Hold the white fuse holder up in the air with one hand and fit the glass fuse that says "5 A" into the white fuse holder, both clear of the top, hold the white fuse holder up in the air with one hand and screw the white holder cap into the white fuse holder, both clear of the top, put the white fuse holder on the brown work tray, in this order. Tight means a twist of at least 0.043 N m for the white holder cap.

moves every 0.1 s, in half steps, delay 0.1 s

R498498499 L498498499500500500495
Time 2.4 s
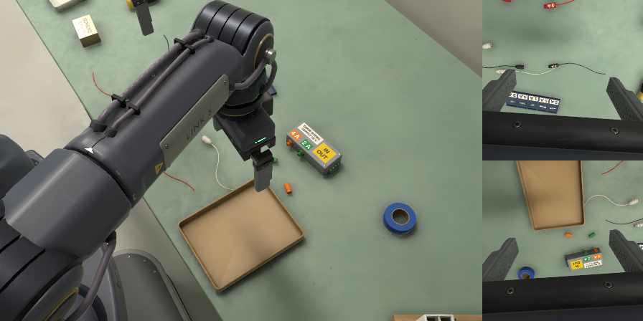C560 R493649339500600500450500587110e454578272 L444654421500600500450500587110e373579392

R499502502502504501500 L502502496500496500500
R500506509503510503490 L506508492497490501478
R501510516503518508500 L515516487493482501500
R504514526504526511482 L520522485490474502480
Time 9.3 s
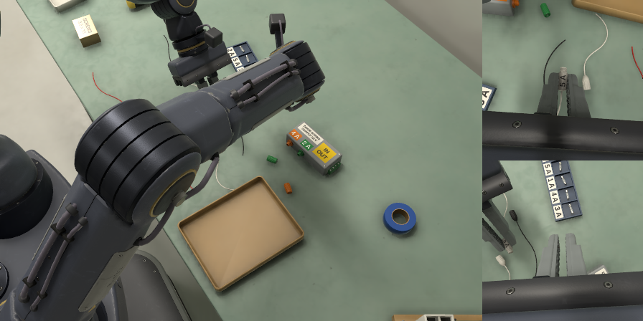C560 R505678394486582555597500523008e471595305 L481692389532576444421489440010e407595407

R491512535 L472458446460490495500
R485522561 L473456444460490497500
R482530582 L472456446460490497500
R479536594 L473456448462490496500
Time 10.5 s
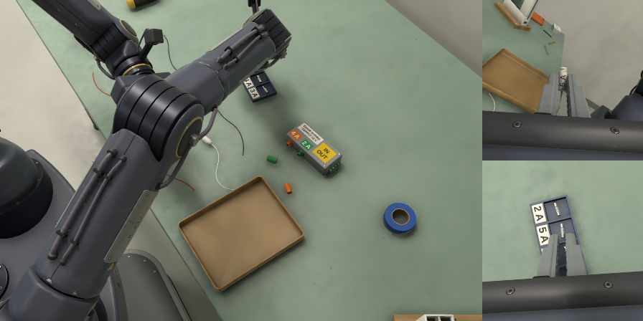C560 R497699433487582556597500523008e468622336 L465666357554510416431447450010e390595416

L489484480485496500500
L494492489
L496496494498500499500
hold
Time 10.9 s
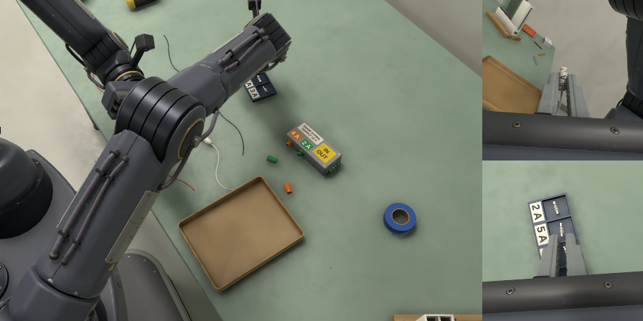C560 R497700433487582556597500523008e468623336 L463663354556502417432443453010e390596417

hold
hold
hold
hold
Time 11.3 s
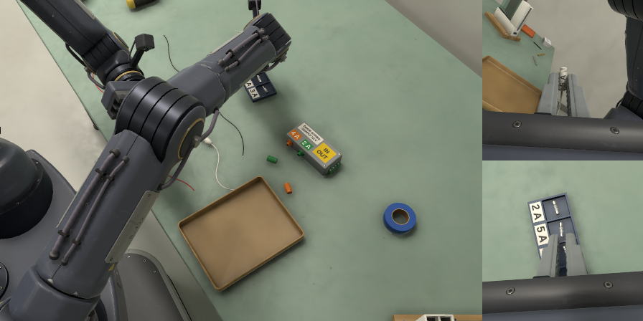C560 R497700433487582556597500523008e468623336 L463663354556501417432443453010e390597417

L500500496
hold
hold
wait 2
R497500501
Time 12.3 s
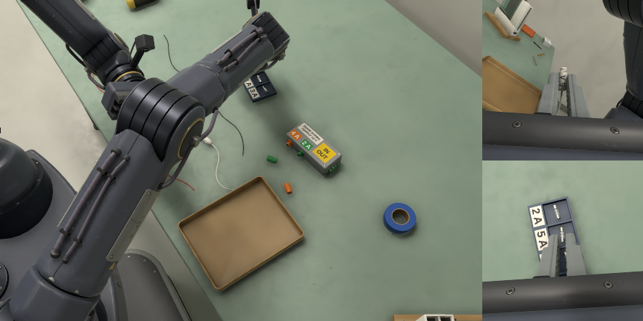C560 R496702435486582556597500524008e468625338 L463663354556501417432443453010e390597417

R494510513
R497510507
R497510501
R499506497
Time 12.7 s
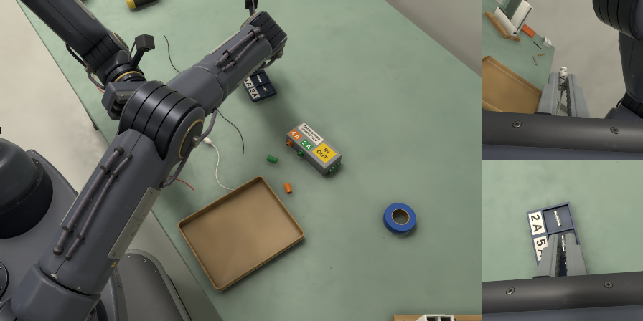C560 R495705438486582556597500524008e467630340 L463663354556501417432443453010e390597417

R499504497
hold
hold
R499500497500500500492
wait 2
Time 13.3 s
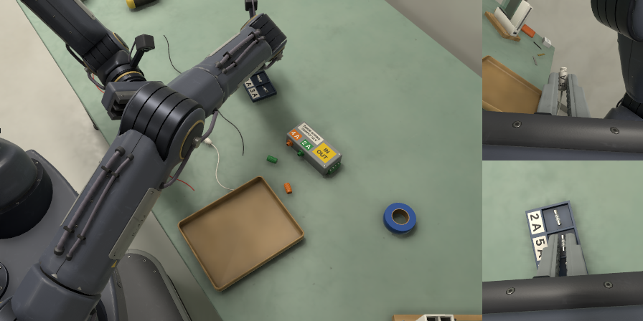C560 R495705438486582556597500524008e468630340 L463663354556501417432443453010e390597417

hold
hold
hold
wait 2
R499490497
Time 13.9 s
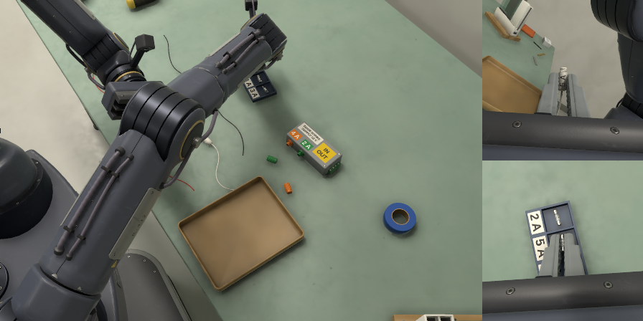C560 R495705438486582556597500524004e468630340 L463663354556501417432443453010e390597417

R500480496
R498464490499496497500
R495454482498494495500
R487450466497488492500
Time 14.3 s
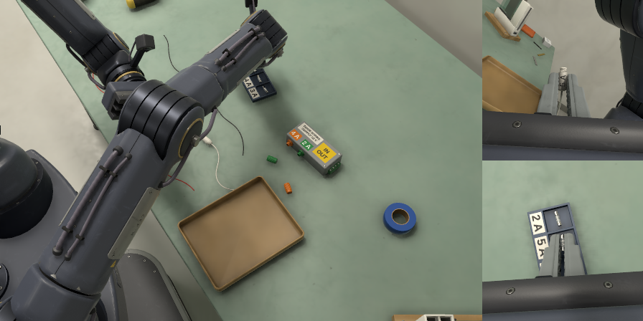C560 R495702437486582555597500525004e467628340 L463663354556501417432443453010e390597417

R483450446494480489500
R480450427490472482500
R477454419489470480500
R475452414490468478500
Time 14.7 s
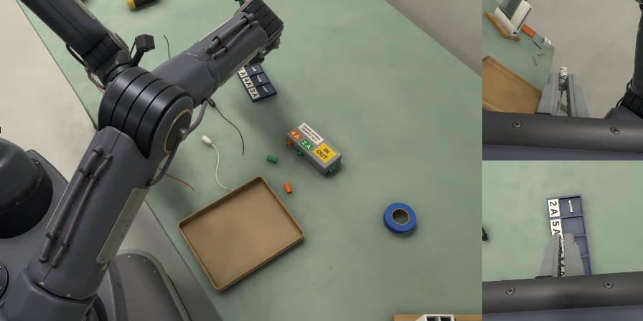C560 R493692428487585551593492537004e465614333 L463663354556501417432443453010e390597417

R475454414488468477500
R475454414488468479500
R475454414488468479500
R475452414488468477500
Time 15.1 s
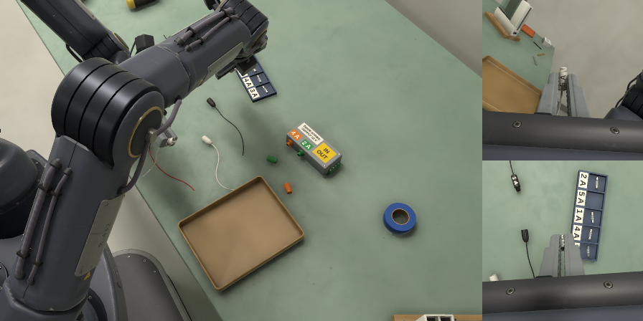C560 R488682410491590542579481558004e460598321 L463663354556501417432443453010e390597417

R477454415488468477500
R478452413488468477500
R478452413489468480500
R477450415488468479500
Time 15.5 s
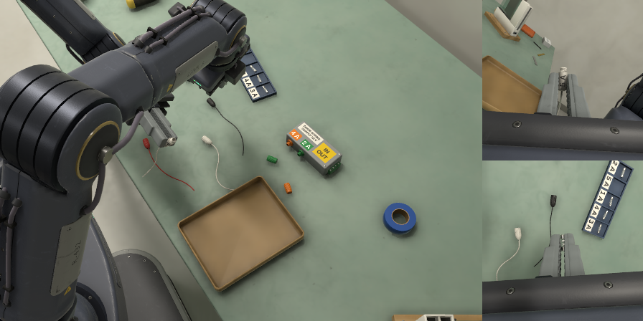C560 R483673393497594534560475576004e453586308 L463663354556501417432443453010e390597417

R479452416488468477500
R477452415488468477500
R478452418488468479500
R478452418488468479500
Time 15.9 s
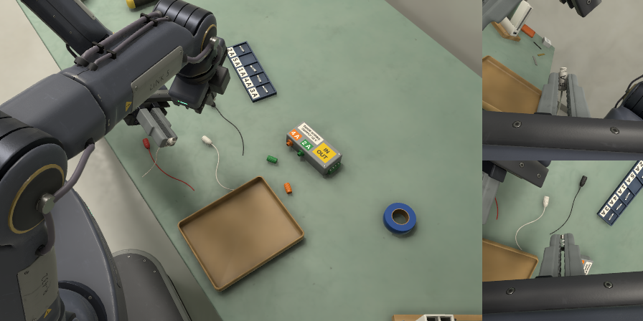C560 R479663375505596527536473589004e446578292 L463663354556501417432443453010e390597417

R479452416490468478500
R478458422490472478500
R480468434490476482500
R481486454492480488500
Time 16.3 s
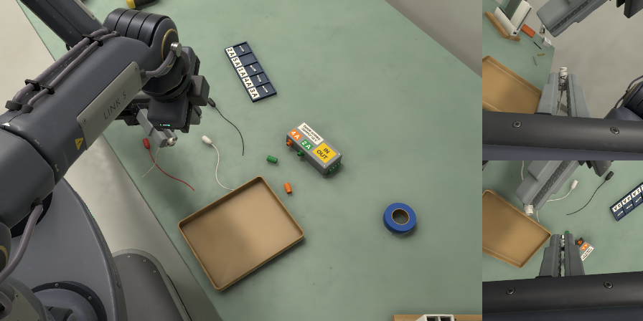C560 R474653358515596523511475596004e441574274 L463663354556502417432443453010e390597417

R484504473495488491500
R484518491498494495500
R487522500
R492516503
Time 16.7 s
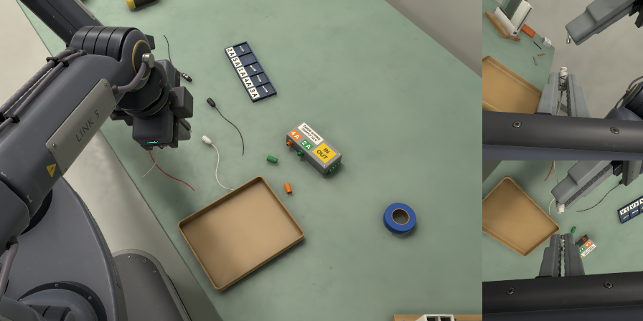C560 R471653352519596521500479598004e439574267 L463663354556502417432443453010e390597417

R496508500
hold
hold
hold
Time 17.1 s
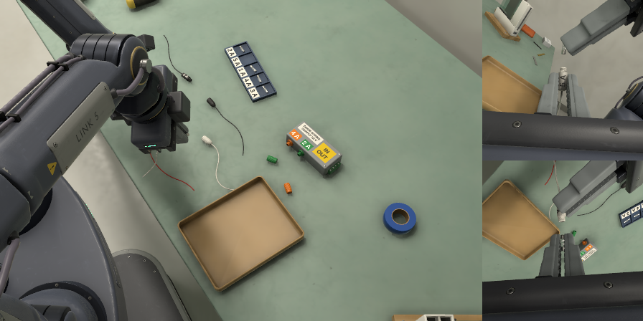C560 R470656352519596521500479598004e439574268 L463663354556502417432443453010e390597417

R496500498
R494502499501500503500
R491504500500500504500
R488506501500500504500
R487506500500500504500
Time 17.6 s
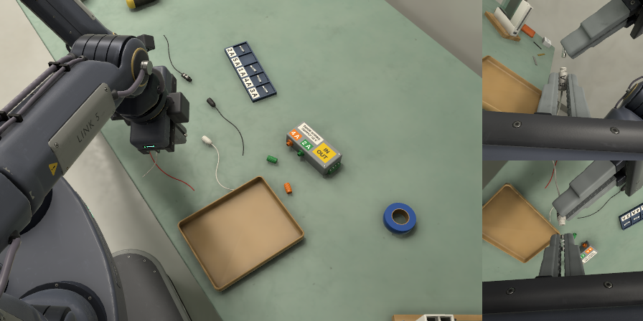C560 R469656352518596521500479598004e439574268 L463663354556502417432443453010e390597417

R488508501501500503500
R491508500
R491506500502500501500
R492506499
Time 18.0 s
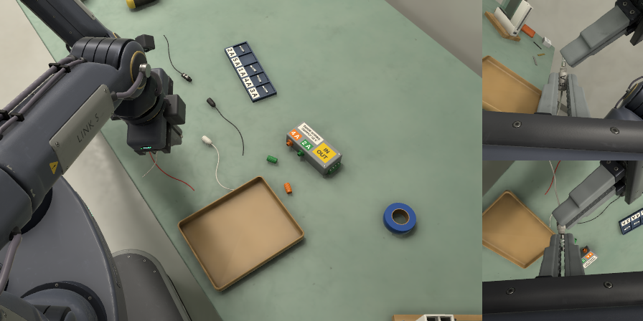C560 R467658353516596521501478598004e439574269 L463663354556502417432443453010e390597417

R492506499
R491504500
R491504500
R494502499
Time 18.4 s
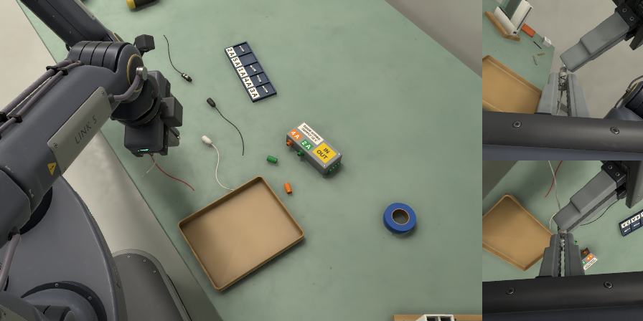C560 R466659353516596522501478597004e439574269 L463663354556502417432443453010e390597417

hold
R499498497
hold
R501498498
hold
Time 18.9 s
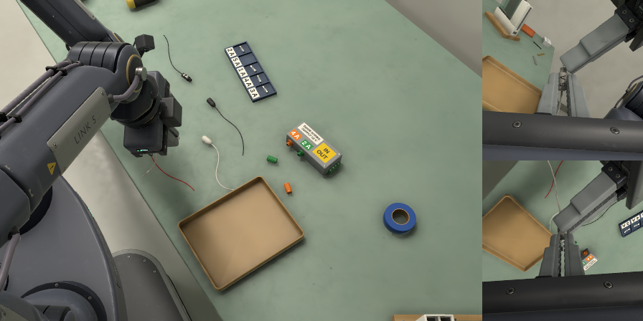C560 R466659353516596522501478597004e439574269 L463663354556502417432443453010e390597417

hold
hold
R498498499500500500510
R498498499500500500506
hold
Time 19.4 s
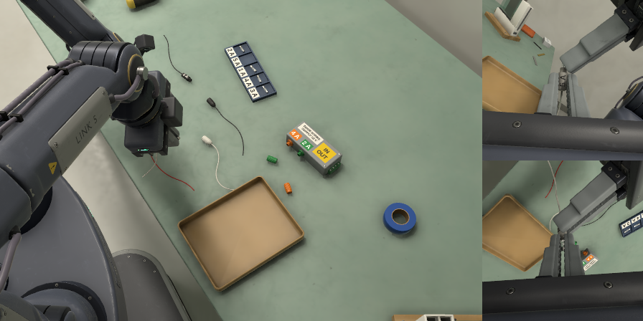C560 R466659353516596522501478598005e439574269 L463663354556501417432443453010e390597417

hold
R500498496
R504494495
R509492495
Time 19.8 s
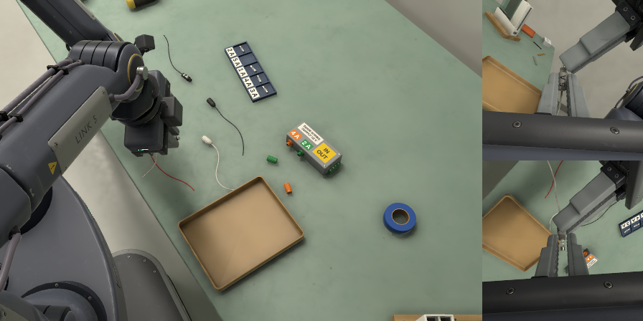C560 R466659353515596522501478598010e439574269 L463663354556502417432443453010e390597417

R514492498
R514496498
R512502499
R507504499
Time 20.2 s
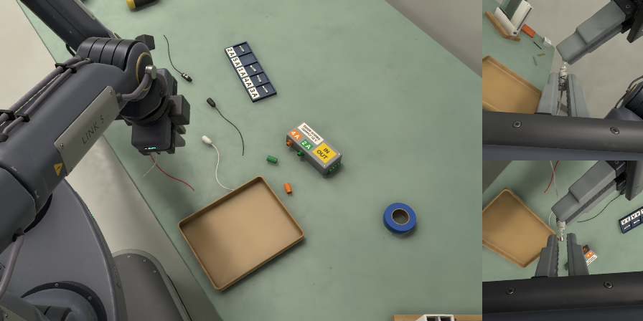C560 R469658353515596522501478598010e440574269 L463663354556502417432443453010e390597417

hold
R501500498
R499500497500500500490
hold
R498498499
hold
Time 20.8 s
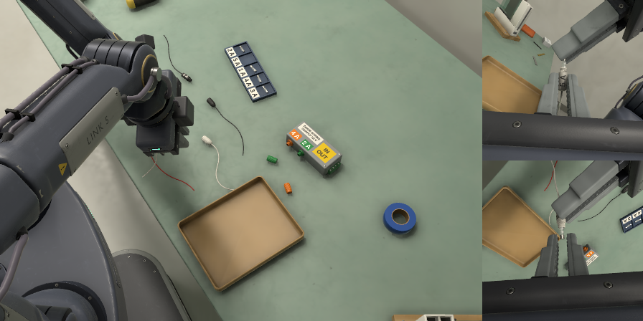C560 R470659353515596522501478598010e440574270 L463663354556502417432443453010e390597417

hold
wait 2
R496500498
R496502498
R494504499
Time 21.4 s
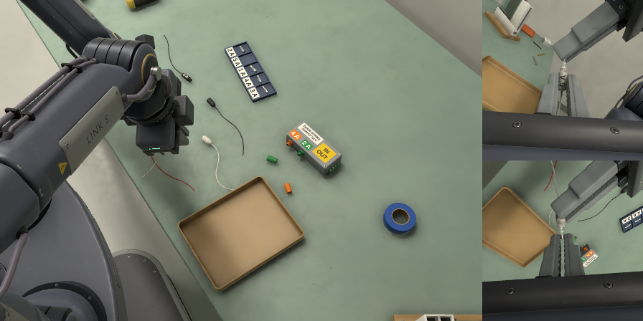C560 R470659353516596522501478598004e440574270 L463663354556502417432443453010e390597417

R491506500
R489508499
R487510500
hold
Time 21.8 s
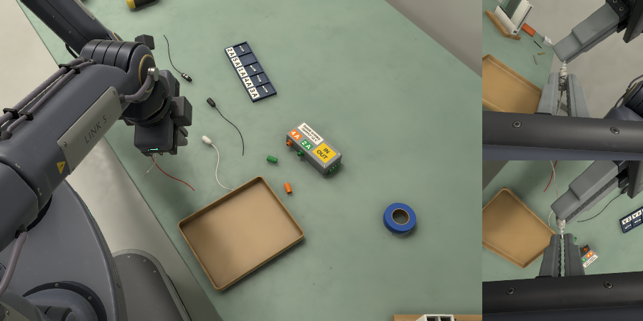C560 R469659353516596522501478598004e440574270 L463663354555502417432443453010e390597417

R491506500
R494504499
R496500498
R500498496
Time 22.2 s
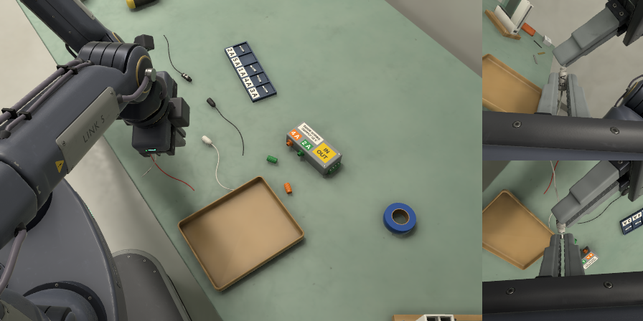C560 R468660354516596522501478598004e440574271 L463663354555502417432443453010e390597417

R502496496
R502496496
R502496496500500500510
R501496498500500500506
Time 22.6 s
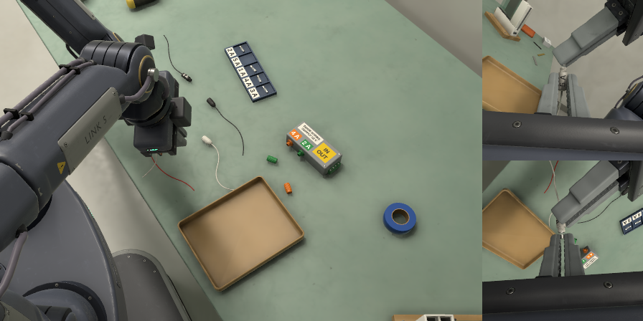C560 R469660353515596522501478598004e440574270 L463663354556501417432443453010e390597417

hold
hold
R499498497
R503496497
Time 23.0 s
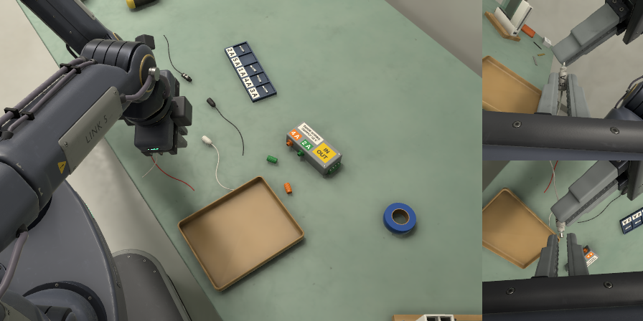C560 R469659353515596522501478598010e440574270 L463663354556502417432443453010e390597417

R507492494
R509488495
R509486495
R506490496
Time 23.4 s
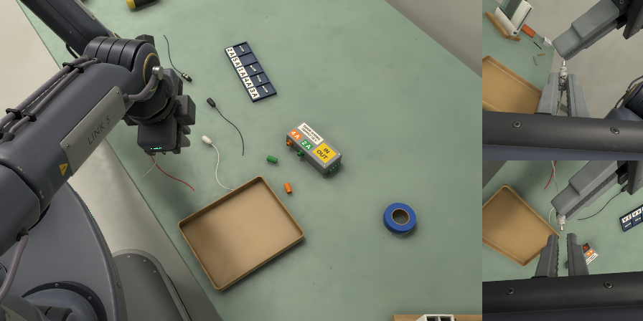C560 R471658353515596522501478598010e440574270 L463663354556502417432443453010e390597417

R503496497
hold
hold
hold
R498484495
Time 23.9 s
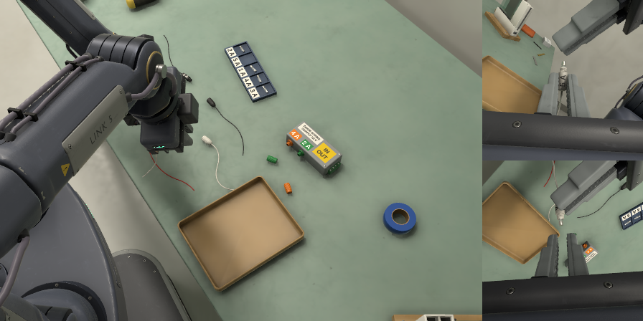C560 R472657353515596522501478598010e440574269 L463663354556502417432443453010e390597417

R498468490
R499450488
R500442487500502500504 L498498499
R499452493500504504500 L496498505
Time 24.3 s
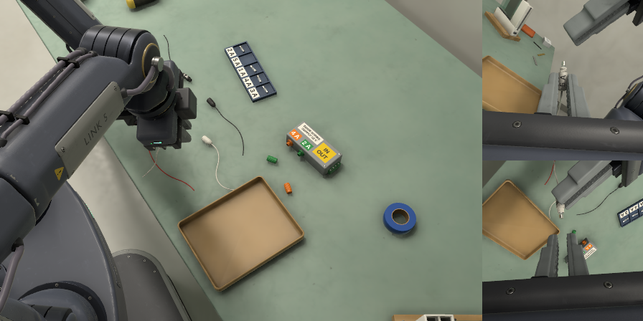C560 R472651351515596522501478598010e440574266 L463663354556502417432443453010e390597417

R501476503501508512500 L491500509
R502514519501516518500 L487500518
R503544532501520522503 L484498526
R501564542501524527500 L481498531
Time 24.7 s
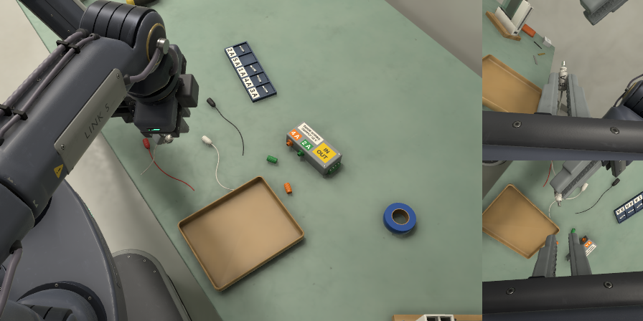C560 R472646352509597521509478597014e441574267 L462663356556502417432443453010e388596417

R502572545504526530503 L480498530
R502576545505526528500 L484500526
R502574545505526528503 L486500520
R502576549504526530500 L491498511
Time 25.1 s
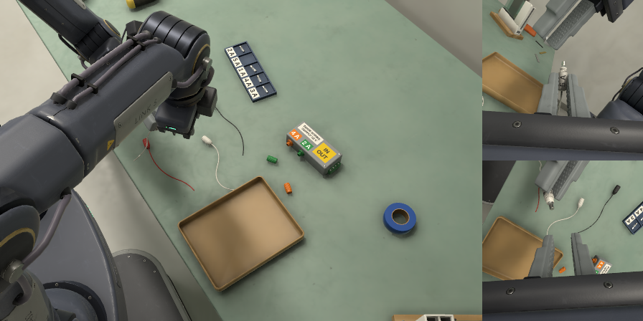C560 R473661362493597522531481593020e446576282 L458663363556502417432443453010e385595417

R503572547504524530500 L496498505
R503574546504524530500
R503574547504526530500
R502572545503526528500
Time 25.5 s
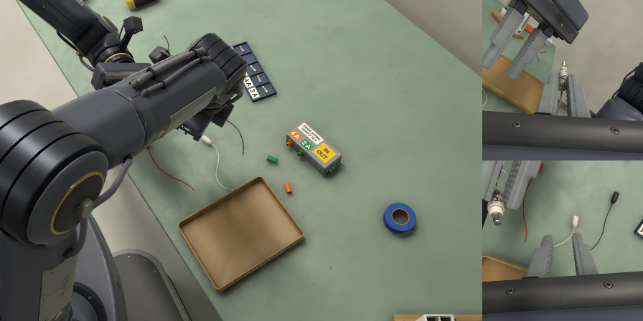C560 R473677372476593526551489585023e455582297 L457663365556502417432443453010e384595417

R501570540502522525503
R502564529502516519500
R502560519503512512500
R501544507
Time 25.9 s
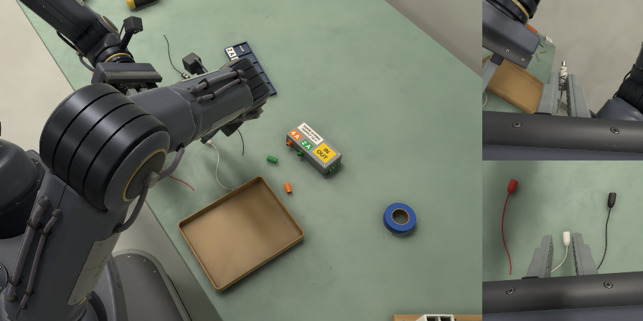C560 R474692381464588531565499576023e465592308 L457663365556502417432443453010e384595417

R497530501
R496514498
R499504497
hold
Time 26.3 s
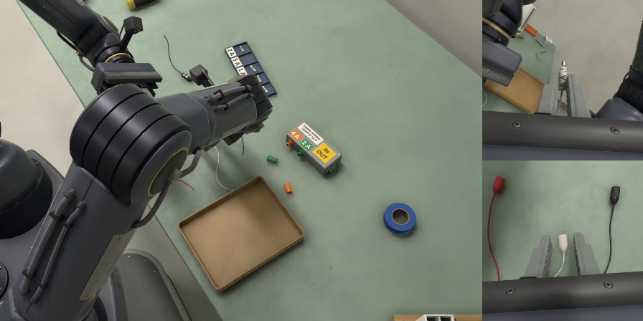C560 R474700382463587533567500574026e468596311 L457663365556502417432443453010e384595417

hold
R499506497
R499514497
R499522497501500503500
R499524497
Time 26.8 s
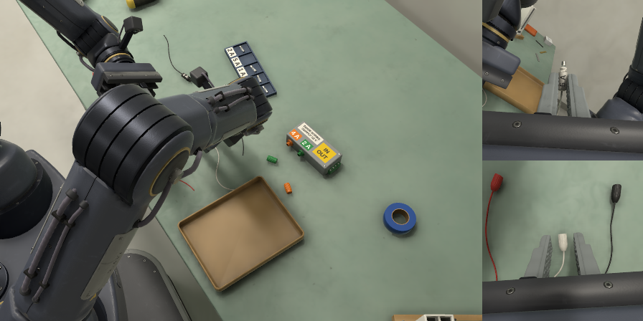C560 R474701382463587533567500574026e469597312 L457663365556502417432443453010e384595417

R501522498
R498516499
hold
R499502497
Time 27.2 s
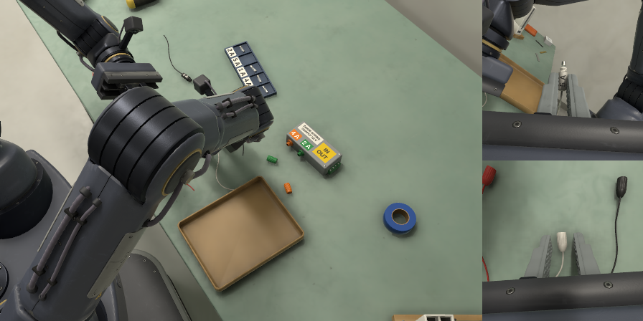C560 R474706382462586534567500574026e471600313 L457663365556502417432443453010e384595417

R499500497500500500474
hold
hold
hold
hold
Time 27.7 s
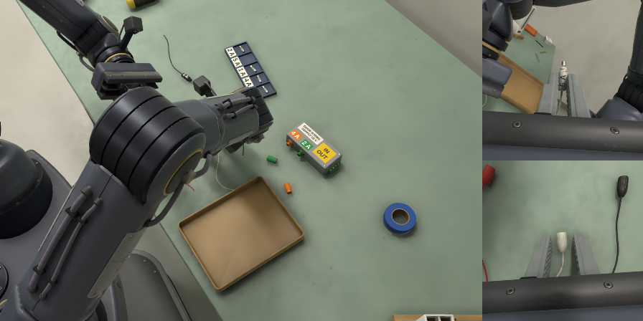C560 R474707382462586534567500574018e471600313 L457663365556502417432443453010e384595417

hold
hold
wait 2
R499490497 L504498500501504503500
R499478497 L511498501502508505500
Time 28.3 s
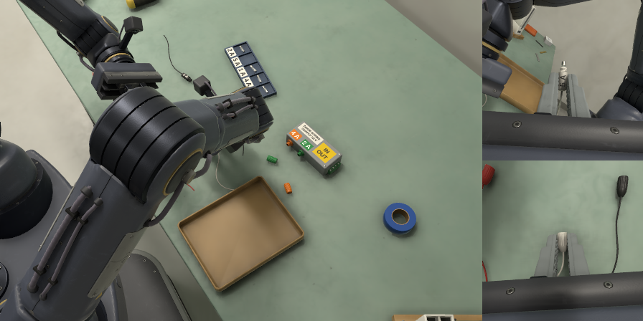C560 R474707382462586534567500574011e471600313 L457663365556502417432443453010e384595417

R501460492502500496500 L520498500505512509500
R505446485501498492500 L526498501506516511500
R511430470503496484500 L530498503506520511500
R517418457504494476500 L531498503507520514500
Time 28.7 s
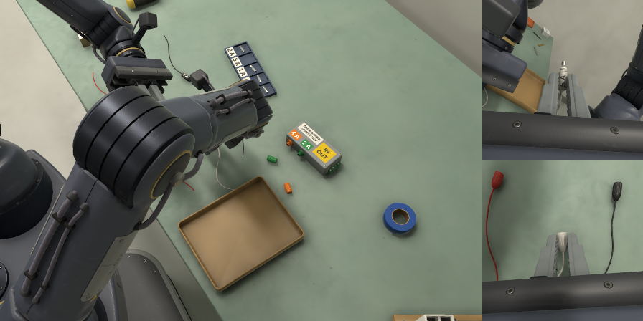C560 R474699381464587534566498575011e468595310 L461663365548507413432440458010e387595416

R520410446505492469500 L533496504507520514500
R523406440505492465500 L531494503507520514500
R526404439505490465500 L531496503507520514500
R526402437505490465500 L533496504507520514500
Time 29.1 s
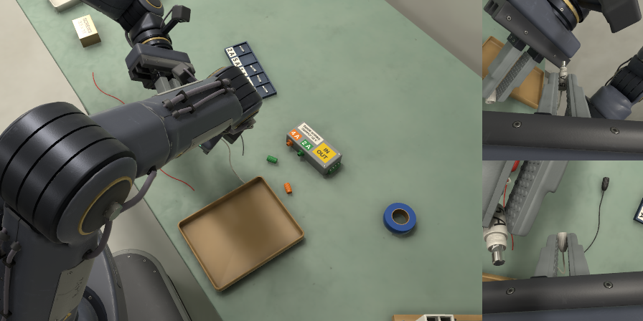C560 R479681371481591536561482577011e457582294 L468662367533515407432435465010e394597416

R526404437505492465500 L533498504507520514500
R526406439505492465500 L531498503505520513500
R523414445504492467500 L527498495503516512500
R521428455505492469500 L522500486502512510500
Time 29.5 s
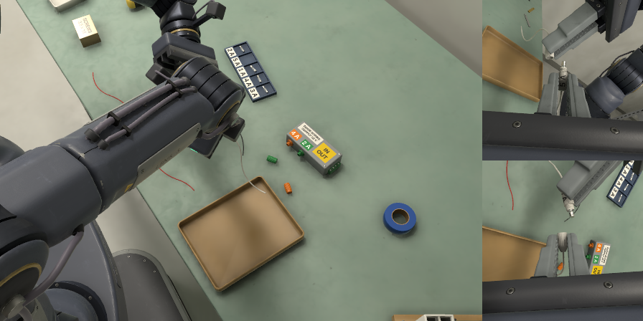C560 R484661359502592540548464580011e446575274 L475662368517522404435429473010e404600415

R512460475504494477500 L513502477502508505500
R504490495502496486500 L507504475
R498518514 L503504479502502501500
R493532521499500497500 L499502488
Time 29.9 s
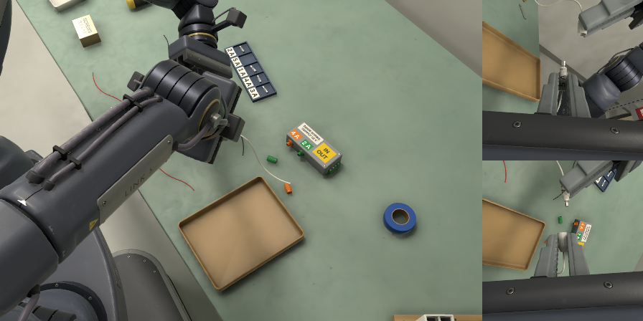C560 R488652353515589543538454580011e442575263 L479662364510523403436427476010e410603414

R493530521 L498500495
R493522515
R495510506
hold
